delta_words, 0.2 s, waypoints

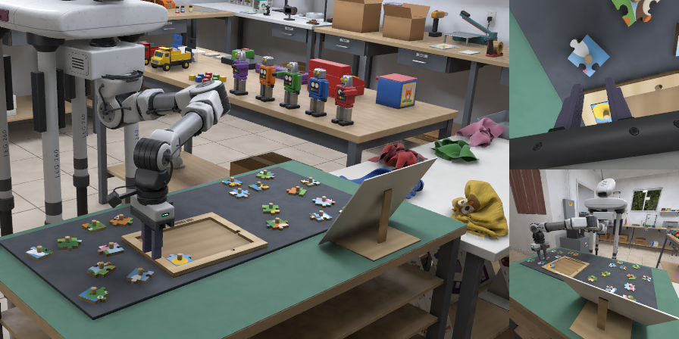R -193 683 1373, 0 100 0, -62 0 79, 30. Base. Camera 750, 2 33 94, 100 -5 0

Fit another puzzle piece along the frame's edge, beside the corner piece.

R left 22 down 14 near 20 cw 17 B499500500
